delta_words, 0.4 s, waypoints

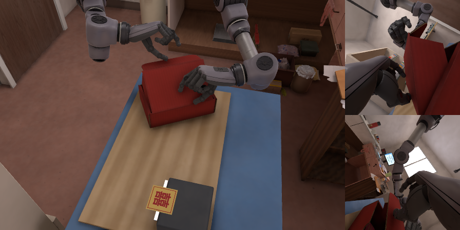R -5 524 731, 71 66 -25, 68 -56 47, 28, tips 15 17 124, 23 76 126, 5 44 74, -11 40 66, -27 38 59. L 51 592 600, -63 72 -29, 77 60 -21, 26, tips 14 -19 124, 23 -76 126, 5 -43 74, -11 -40 66, -27 -38 59. Base. Camera 1515, 0 75 66, 100 0 0

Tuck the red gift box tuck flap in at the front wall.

R right 2 down 21 near 8 tipaway 0 open 1t500499500i500500501m500500500l500500500 L left 1 down 3 away 1 tipaway 0 open 5t502505501i500500500m500500500r500500500l500500500 B500500500
